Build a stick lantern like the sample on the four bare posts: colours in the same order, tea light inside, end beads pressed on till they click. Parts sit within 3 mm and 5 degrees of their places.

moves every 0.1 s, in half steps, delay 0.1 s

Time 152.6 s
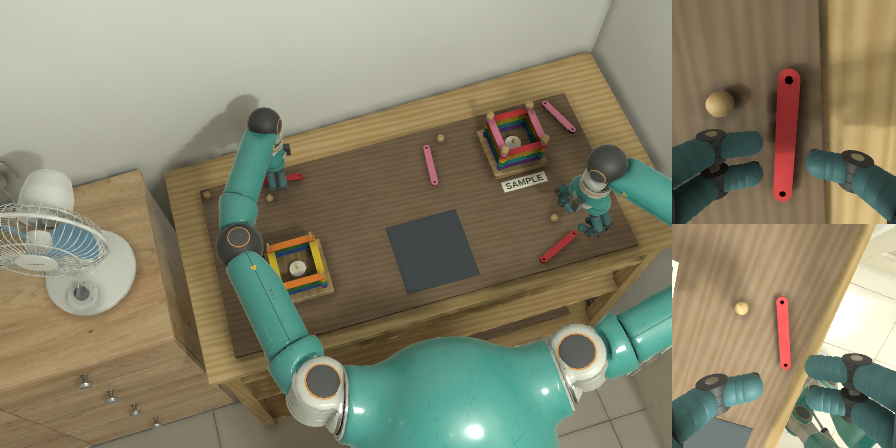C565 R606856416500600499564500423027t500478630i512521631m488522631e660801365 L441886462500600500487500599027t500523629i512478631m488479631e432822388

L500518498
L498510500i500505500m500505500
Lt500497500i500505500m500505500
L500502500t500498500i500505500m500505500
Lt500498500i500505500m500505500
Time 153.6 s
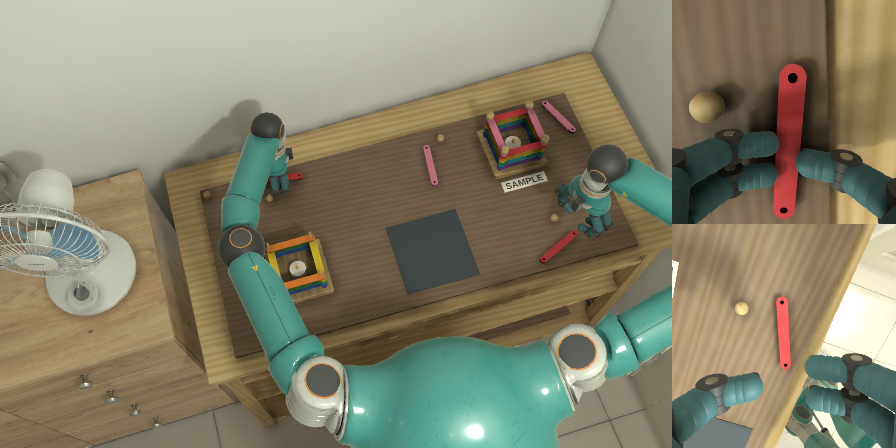C565 R606856416500600499564500423027t500478630i512521631m488522631e660801365 L441890462500600500487500599010t500516629i512489630m488489630e433825388

R500504500 L500500500i500502500m500502500
R500524500 L500494500
R502552500 L500484498t500497499
R504580498 L500468488500508500500i500502499
R504596498502500500500 L499456474500518500500
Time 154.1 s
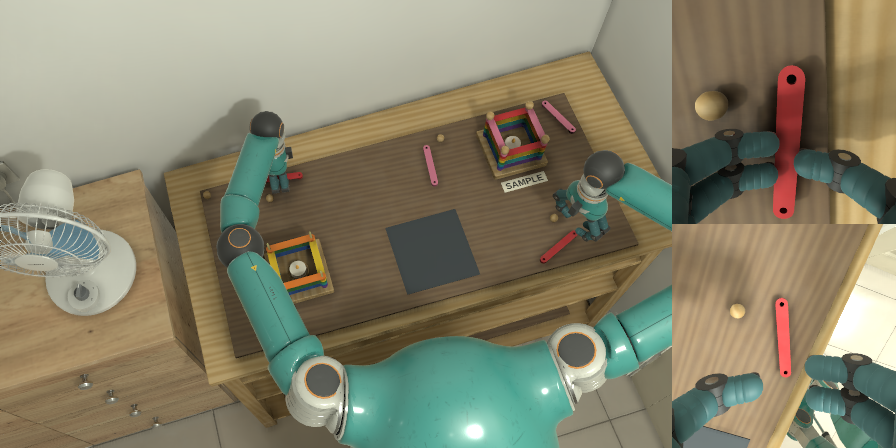C565 R606861416500600499564500423027t500478630i512521631m488522631e660802365 L441888462500600500487500599009t500515629i512489631m488489631e432824388

R502584496 L497446456500528500500
R502556498 L494444446500534500500
R500528500 L494446440500538498500
R500510500 L496454440498538498500
L496458440498538500500
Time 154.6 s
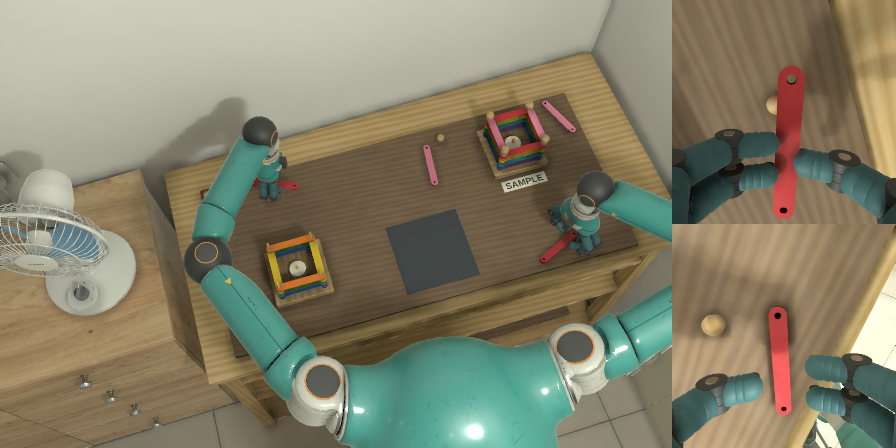C565 R607880416500600500564500423027t500478630i512521631m488522631e661806366 L440874448500600501517499599009t500515629i512489631m488489631e419816378

L496458440498538500500
L496462440498538500500
L496466440498538500500
L496470440500538498500
L496476440500538498500
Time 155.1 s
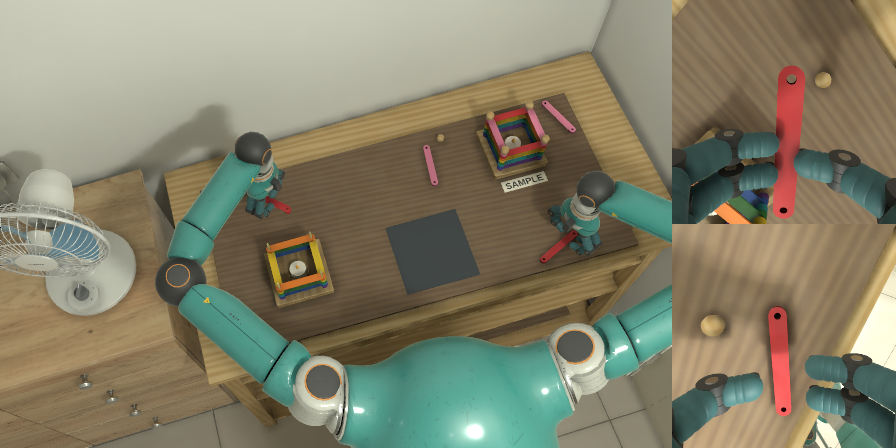C565 R607880416500600500564500423027t500478630i512521631m488522631e661806366 L439864432499600501551500586009t500515629i512489631m488489631e409810365

L494484440498538500500
L494488440498538500500
L494494438498538500500
L496496440498538500500
L496496440498538500500
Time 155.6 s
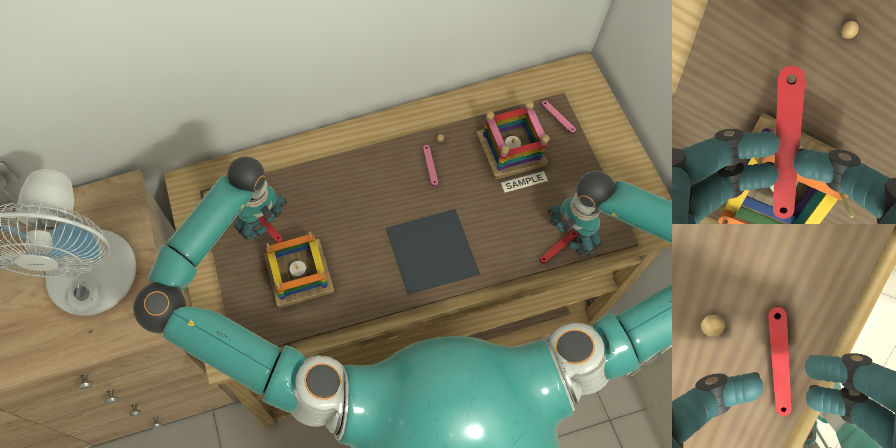C565 R607880416500600500564500423027t500478630i512521631m488522631e661806366 L437860415500600500578500563009t500515629i512489631m488489631e401807352

L496496440500536500500
L494498438500536498500
L494498442498536498500
L497498454498530500500
L499498468500520500500
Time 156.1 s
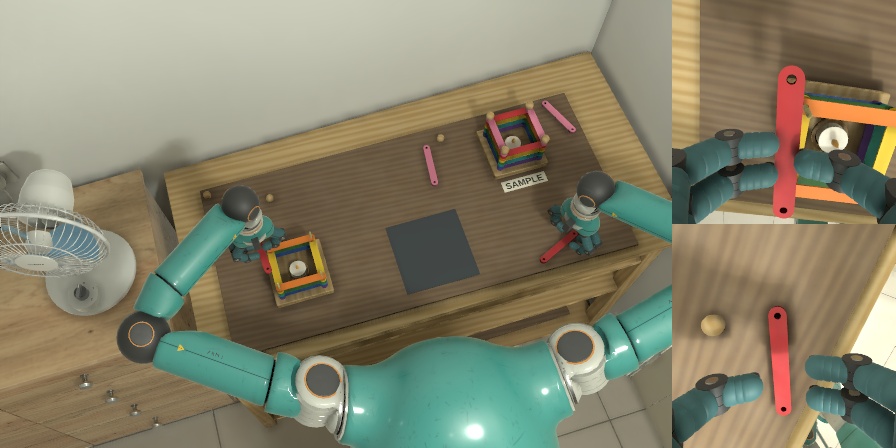C565 R607880415500600500564500423027t500478630i512521631m488522631e661806366 L436860399500600500594500533009t500515629i512489631m488489631e397804338

L500498484500510500500
hold
hold
hold
R488530494 L518508495
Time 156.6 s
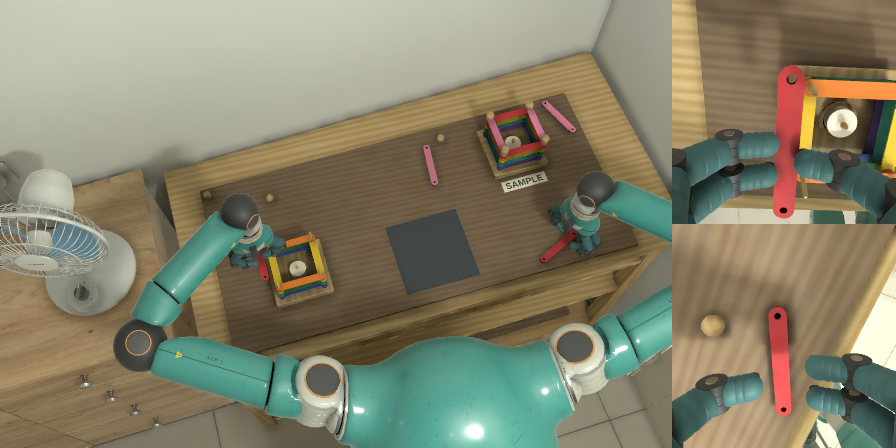C565 R607880416500600500564500423027t500478630i512521631m488522631e661806366 L436860396500600500596500527009t500515629i512489631m488489631e396803334

R478558491 L534514491
R482556493 L530516493
R494532498500498500500t500504500i500496500m500496500 L516514498
R500518498t500505500i500495500m500495500 L506516498t500498499i500503498m500503498e502494502
R500510500500500500500i500495500m500495500 L502516498e502496502
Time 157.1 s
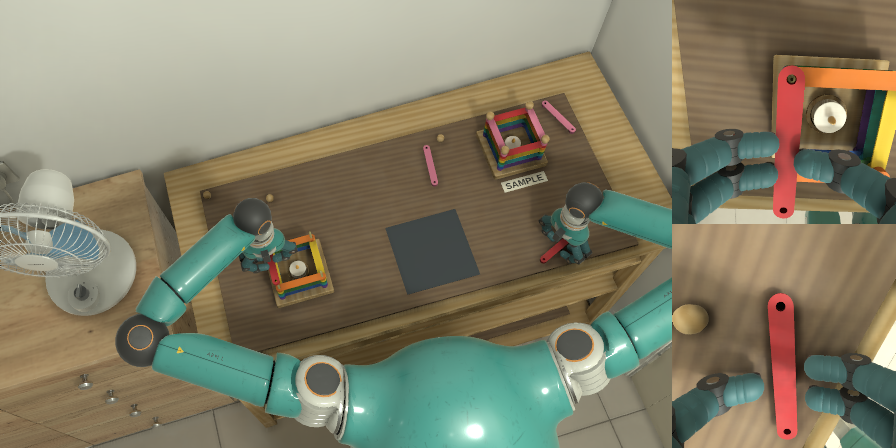C565 R604890414500600500565500424024t500479630i512520631m488520631e659809370 L442863395500600500596500527009t500515629i512489631m488489631e396804336

Rt500503500i500495500m500495500 L500518500
Rt500503500i500495500m500495500 L500524500
Ri500495500m500495500 L500526500
Rt500503500i500495500m500495500 L500526500t500498499i500501499m500502499
Rt500504500i500495500m500495500 L500518500t500499500i500501500m500501500
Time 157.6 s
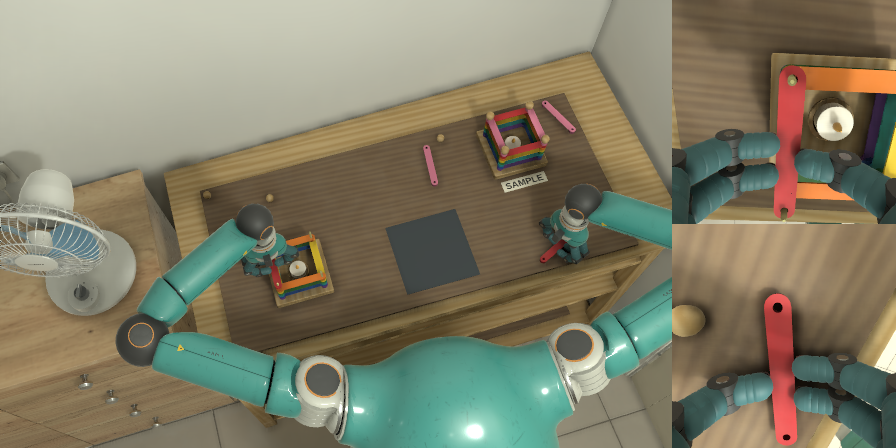C565 R603891414500600500565500424012t500484630i512513631m488513631e659810370 L442869395500600500596500527009t500516629i512489630m488489630e396805336

Rt500500499i500499499m500499499 L500508500t500501500i500499500m500499500
Rt500502497i500498498m500498498 L500504500t500502500i500498500m500497500
Lt500504500i500496500m500496500
Rt500504498i500497499m500497499 Lt500505500i500495500m500495500
Lt500506500i500491500m500491500
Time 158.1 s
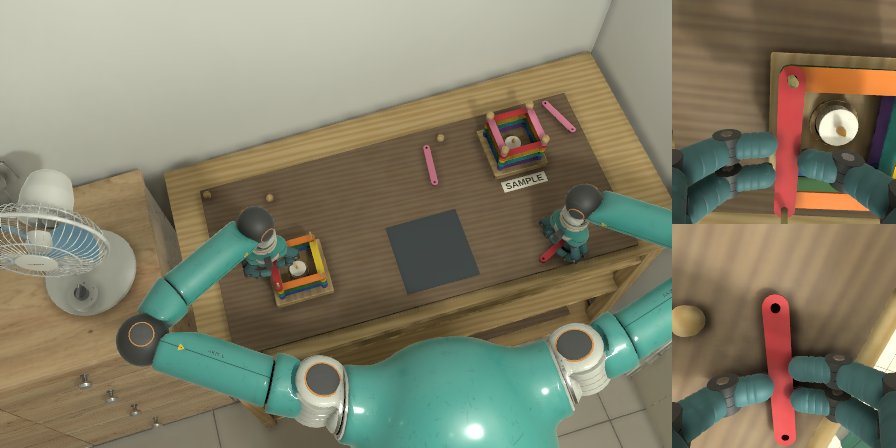C565 R604891414500600500565500424010t500485629i512511630m488511630e659810370 L442871395500600500596500527014t500518630i512487630m488487630e396805336

Lt500504500
hold
hold
R500494500 L500484500
R496482500 L500470504
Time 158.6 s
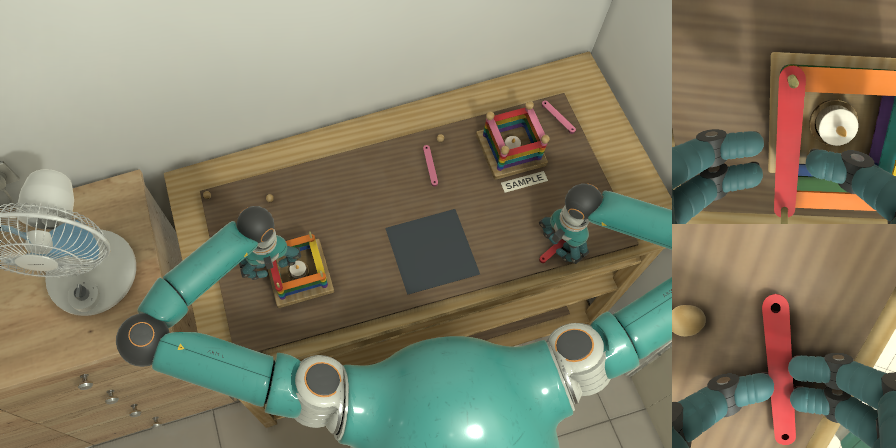C565 R603891414500600500565500424009t500485629i512511631m488511631e659810370 L442871395500600500596500527027t500523630i512479630m488479630e396805336

R478462499500494500500 L497468520500502500500
R454446497500488500500 L493474540500506500500
R426446496500482500500e471488543 L490476570500510500500
R406456497500476500500 L485476594500514500500
R394468497500474500500 L483480607500516500500
